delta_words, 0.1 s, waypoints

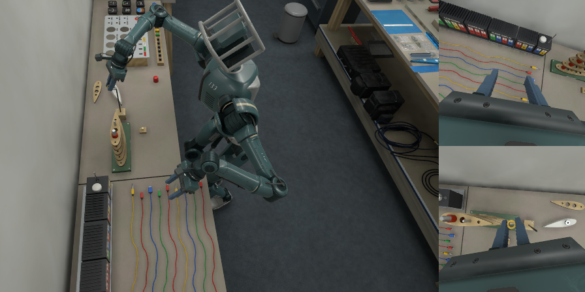R -393 1065 1053, -40 89 -22, -48 0 88, 16. L -71 1075 549, -65 74 -16, -24 0 97, 57. Base. Camera 1357, 9 81 58, 99 -11 0

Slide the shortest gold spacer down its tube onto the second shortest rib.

R right 0 close 6 L left 1 away 1 tipaway 0 B494466585
